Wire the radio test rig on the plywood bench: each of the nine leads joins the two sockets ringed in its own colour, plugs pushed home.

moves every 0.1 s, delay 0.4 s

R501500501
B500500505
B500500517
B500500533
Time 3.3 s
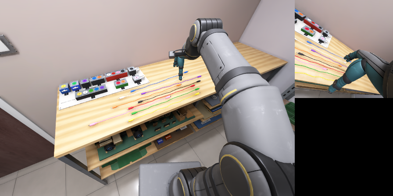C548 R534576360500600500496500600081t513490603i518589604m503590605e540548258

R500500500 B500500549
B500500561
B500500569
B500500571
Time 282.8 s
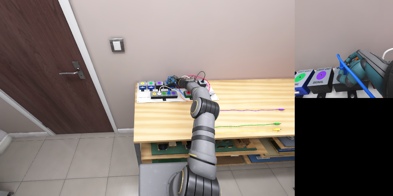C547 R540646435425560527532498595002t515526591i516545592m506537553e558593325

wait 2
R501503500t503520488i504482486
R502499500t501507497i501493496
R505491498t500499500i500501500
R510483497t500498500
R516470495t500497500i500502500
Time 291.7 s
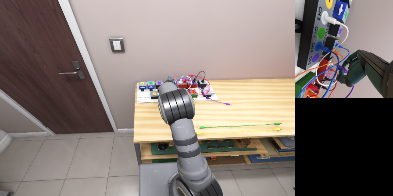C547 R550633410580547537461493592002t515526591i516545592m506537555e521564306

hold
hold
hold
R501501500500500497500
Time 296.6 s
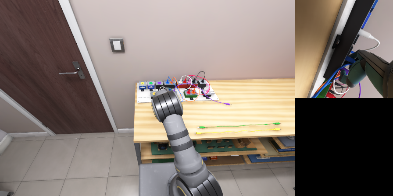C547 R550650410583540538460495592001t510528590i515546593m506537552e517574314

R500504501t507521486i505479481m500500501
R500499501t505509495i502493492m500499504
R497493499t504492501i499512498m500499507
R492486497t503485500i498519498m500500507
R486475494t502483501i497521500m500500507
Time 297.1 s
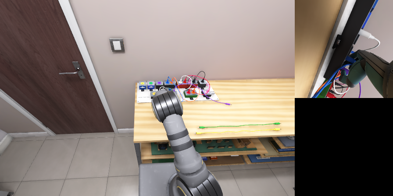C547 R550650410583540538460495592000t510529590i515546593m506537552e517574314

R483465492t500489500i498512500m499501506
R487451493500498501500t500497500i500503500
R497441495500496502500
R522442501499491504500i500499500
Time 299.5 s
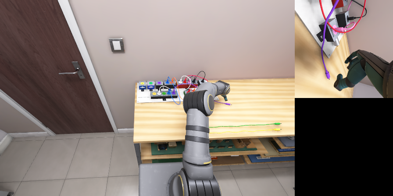C547 R634645391561578485525500597025t513514590i513565591m506537563e546579321

hold
hold
R504505498500500501500t500502500i500497500
R508511497t500504500i500495500
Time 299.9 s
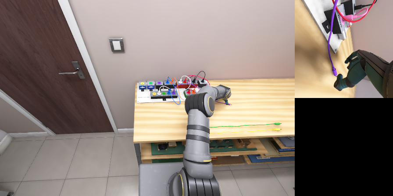C547 R638651389559578482529500596025t513514590i513565591m506537563e550584323

R512515496
R513517496i501495500
R511514497t501502500i501495500
R508512497i501495500
R506508498t500503500i500495500
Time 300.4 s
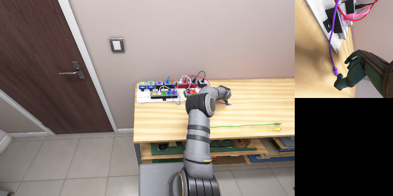C547 R639653389559579482529500596022t513515590i513563591m506537563e551585323

R504505499t500504500i500495500
R503504499t500504500i500495500
R502503499t501504500i501495500
Rt501504500i501495500
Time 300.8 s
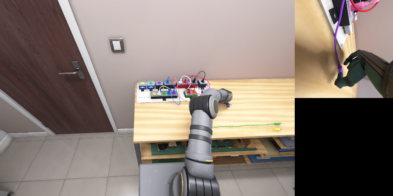C547 R642657388559579482529500596016t514518590i515557591m506537563e555587323

Ri500495500
Rt500504500i500495500
Ri501495500
Rt500500499i500499499
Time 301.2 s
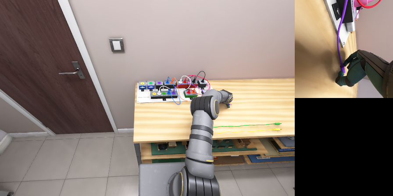C547 R643659387559579482529500596009t514523591i515551592m506537563e556588323

Rt500503498i501497497m500500498
Rt500506497i501494496m500500497
Ri501495497
Rt500503499i500497499m500500497
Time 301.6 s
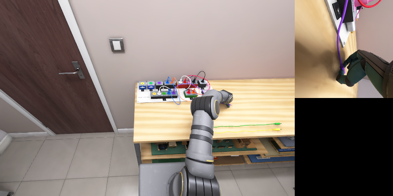C547 R643659387559579482528500596003t515526591i515547592m506537562e556588323

Rt500501499i500498499
Rm500500497
R500498500
R500491500m500500497
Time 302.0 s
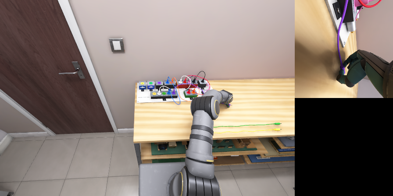C547 R643659387559579482528500596003t515526590i516546591m506537560e556588323

R499482501501500501500t501503499i501496498
R493471502502501503500e492485496
R485463503504502507500e488478493
R470457506508503513500
R455453509511505519500
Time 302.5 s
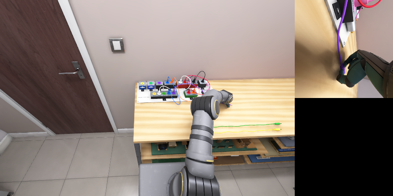C547 R643659387559579482528500596003t515526590i516547591m506537556e556588323

R443451512515506524500
R434450513516507528500t500504499
R430452514517508530500i501495498m500500499
R427456515518508532500t500505498i501494497
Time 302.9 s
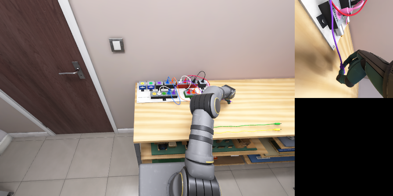C547 R639649388554583484530498595003t515526590i516546591m506537555e553582321

R426463517518508532500t500506498i501493497m500501498
R425470518518508532500t501507497i501493496
R424478520518508532500t501508497i501492496e485481479
R422485522519508532500t500506498i500494497e487484482
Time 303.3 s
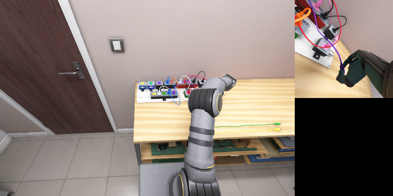C547 R620635392529596496538492592003t515526590i516546592m506537555e547570315

R421491525519508532500t500503499i500496498
R420494528518507532500m500499501
R420497531517507530500
R421500534516507529500t500504498
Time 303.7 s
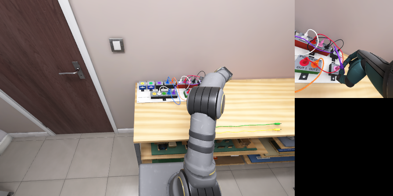C547 R596625398496599515549489587003t515526590i516546592m506538553e542561307

R421502537515507526500t500505498
R422504539514506523500i501495497e493511513
R423505541512505520500t500506497i501494496
R427508541510504517500t501507497m500501499
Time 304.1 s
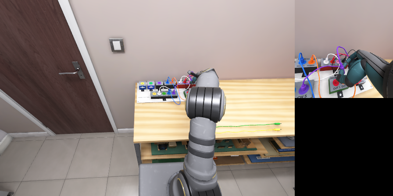C547 R570622407466587535559491580003t515526591i516546592m506537553e539558303

R437515538507503513500t501508497i502493496
R450523532505503510500
R466531525
R478535519503501504500i500492495
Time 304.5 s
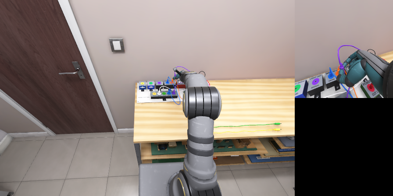C547 R545622420449570550566495575003t515526591i516546592m506537554e537560306

R488534513t500505498i499494497
R494530509t500503499i499496498
R498519505m500499501
hold
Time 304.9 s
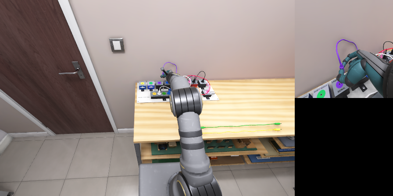C547 R527628430442560555569499573003t515527591i518546592m506538553e530569314

Rt500505498i500495498
R501501500
hold
hold
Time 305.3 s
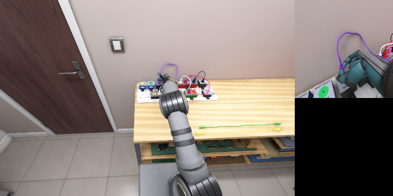C547 R524638434441558556569499573003t515526591i516546592m506538553e524577318

hold
hold
R501500500
R502500500
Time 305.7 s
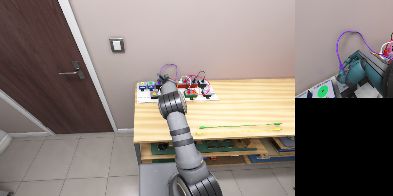C547 R524639434441558557569499572003t515526591i515546593m506537554e523578319

hold
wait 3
R501505499501500500500
R501509499502500500500
R500512500
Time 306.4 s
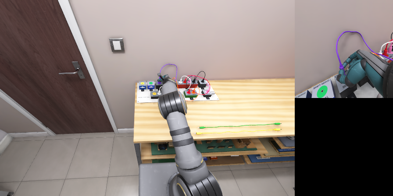C547 R524639434441558557569499572003t515526591i515546593m506537554e523578319

R500511500502500500500
hold
hold
R501502500
Rt500506498i501494497m500500501
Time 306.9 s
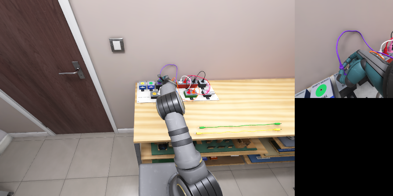C547 R524641434441557557569498572003t515526591i515546593m506537554e521580319

Rt500507497i501493496m500501500
Ri502492496
Rt501509496i502492495m500501499
Ri502491495
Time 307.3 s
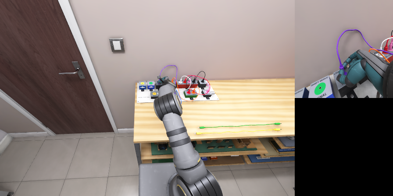C547 R524643434442557558569497572003t515526591i515546593m506537554e520582319

Ri500492495
Rt500506498i498495497
Rt500507497i498494496
Rt500506498i500495498
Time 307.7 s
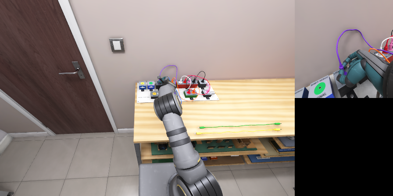C547 R524643434441557558569497572003t515526591i517545593m506538554e520582320

Rm500499501
Rt500507497i501494497
Rt500511495i502490494
R500501500t501514493i503487492
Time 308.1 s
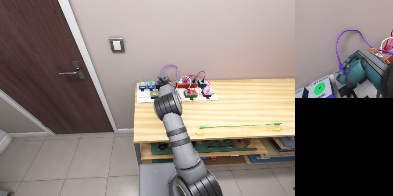C547 R525643434441557558569497572003t515526591i516545592m506538553e520582320

R500503501m500500499
R501506501
R501508501t501517491i503485489
R501510500t502519489i504483487
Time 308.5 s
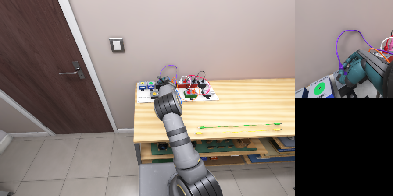C547 R524643434441557558569497572003t515526591i516545593m506537554e520582320

R500510500t502522487i504481485
R500511500t502524485i505480483
R500510501t502526483i505478481
Rt502527481i505478480
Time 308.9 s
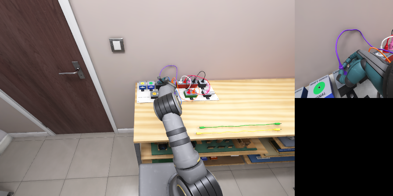C547 R524644434441557558569497572003t515526591i516545593m506537553e520583320

Rt503526482
hold
hold
R498502502t501515492i503487491
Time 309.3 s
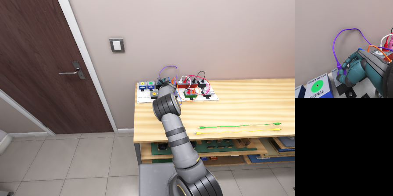C547 R525646434441556558569497572001t515527591i516544592m506537553e519584321

R497498503t500500499i500499500
R496493503t500499500i500501500
R494488503t500498500i500502500
R493484503t501497500i500503500
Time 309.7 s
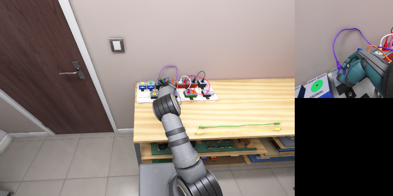C547 R525646434441556558569497572001t516527592i516544592m506537553e519584321

R494484502i500503500
R496488501t500495499i499509499m500499503
Rt499498500m500499506
Rt499502499i499505499m500499506
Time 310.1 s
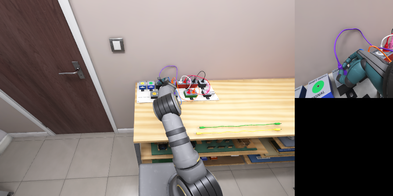C547 R524644434441557558569497572004t515525591i516546592m506537553e519583320

Rt499504500m499500505
Ri500499500m499501504
hold
Rt500502500i500498501
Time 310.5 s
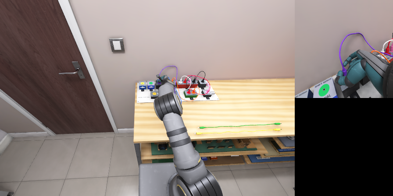C547 R523640434441557558569497572011t516521591i515553592m506536556e520581319

R501499499t500504499i500495500m500500501
R501499498t500503500
Rt500503500i501494500
Ri501495500
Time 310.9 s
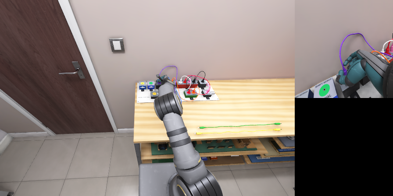C547 R523640434441557558569497572008t515525591i515554592m505537562e520581319

Rt500502500i501495500
R502500500t500503500i501495500
R502504499t500504500i500495500
R503507499t500500499i500499499
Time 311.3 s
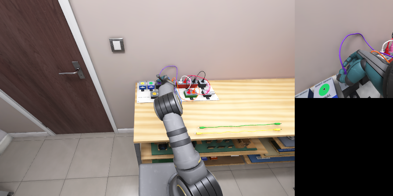C547 R523640434441557558569497572002t515528591i515549592m505536562e520580319

R502512499t500504498i500495497m500500499
R502514500t501508496i502492495m500500497
R502518500t501511495i502490495
R501520500m500500497
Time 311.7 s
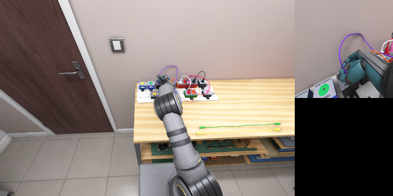C547 R523640434441556558569497572000t515530591i516545593m505536562e520581319

R501518500m500500497
hold
Rm500500497
hold
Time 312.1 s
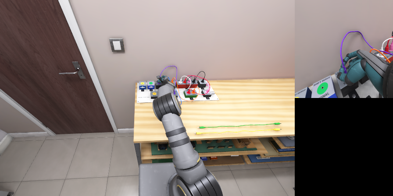C547 R523642434441556558569497573000t517532590i518544591m505537560e519582320

hold
R504511498t500505498i501495498
R504507498t499496501i499506501m500500502
R504502498t497486502i497518502m500500505
R504496499t497483501i496522502m500500506
R509490496t498485501i496523502m500500505
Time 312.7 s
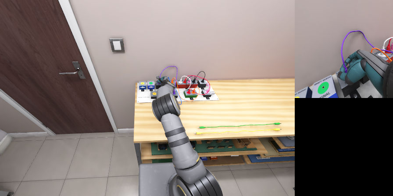C547 R523643435441555559568496573000t516533589i517542590m505537556e518584320

R508478493t499490501i497513500
R511468489t499495500i498504500
R516460486t500498499i500499499
R527452483499500498500i500498500
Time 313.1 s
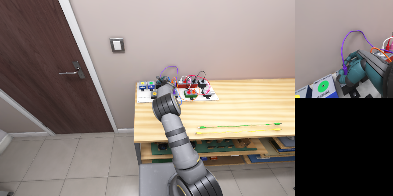C547 R524643434442557558569497572011t514523591i516555591m505536560e519582320

R540448480497500496500
R558459479495499492500
R573474478493497489500
R583488475492495488500
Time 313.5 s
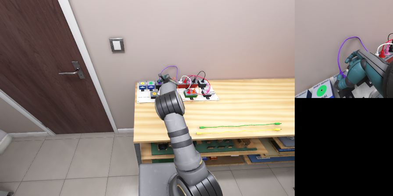C547 R526635431441557558569497572026t513513591i513567592m505536562e521576316

R586496470491494487500
R585500463491492488500
R582502456490490489500
R577506449491487490500
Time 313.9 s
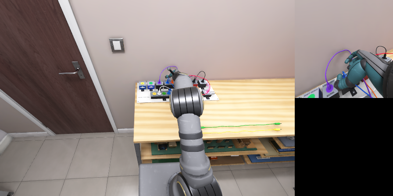C547 R541622425445562556568495573025t514513590i513566592m505536562e532564310

R572511442491484491500
R564518436492480492500
R557523431493478493500
R549526427494476494500
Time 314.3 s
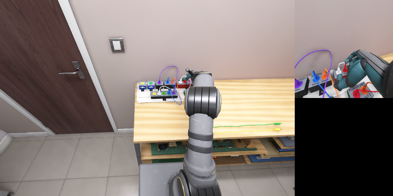C547 R567621415450574545562494578025t514513590i513566592m505536562e541562308

R542526423496475495500
R536525420496473495500
R531524419497472496500
R526521423497473496500e527509496
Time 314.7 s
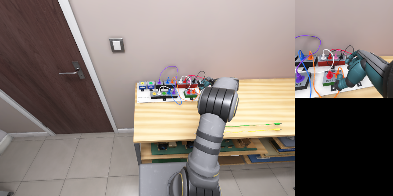C547 R590627393450582527542496590025t514513590i513566592m505536562e554562305

R522518430498476497500
R516514445498481498500
R511510460498486499500
R506506477
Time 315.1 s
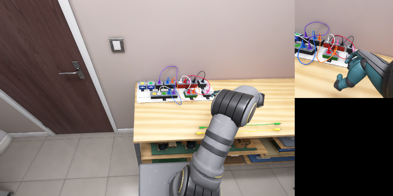C547 R600634371450586512519498598025t514513590i513566592m505536562e561563303

hold
hold
hold
hold
